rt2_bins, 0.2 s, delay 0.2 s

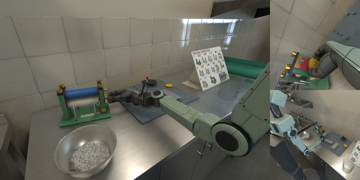R 707 -37 91, 60 80 -2, 77 -58 -26, 42, tips 19 27 148, 27 88 150, 5 89 150, -16 83 146. Base. Camera 209 378 448, 55 -71 -45, -79 -61 -2

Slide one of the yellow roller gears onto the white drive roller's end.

0 132 132 128 128 128 128 195 128 128 128 128 128 128 128 128 128 128 128 128 128 128 128
